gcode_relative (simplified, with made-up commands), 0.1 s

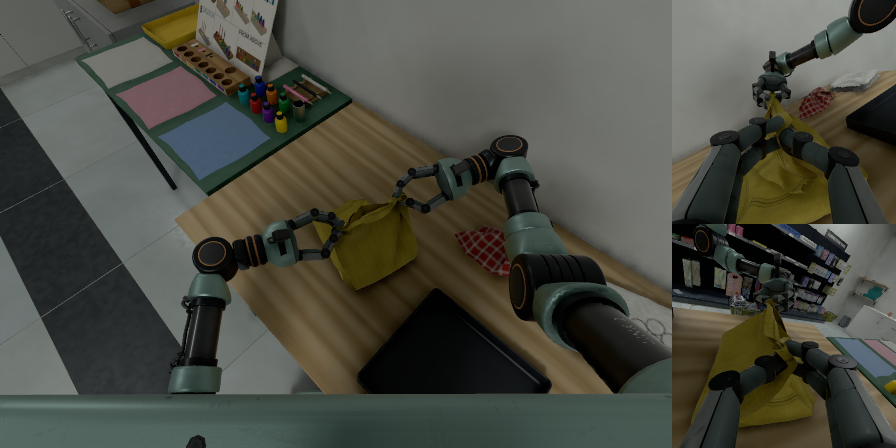R 533 -140 956, -25 94 -25, 85 34 40, 0, tips 0 -5 142, 12 7 145, -12 8 145. L 454 -5 956, 33 -94 -8, -88 -28 -37, 0, tips 0 4 141, 12 -8 145, -12 -7 145. Base. Head 0 57. Camera 119 -3 1499, 54 0 -84, 0 -100 0

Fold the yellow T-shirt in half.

T1 G91 G1 X1.1 Y0.4 Z-0.5
T2 G91 G1 X1.1 Y0.4 Z-0.5
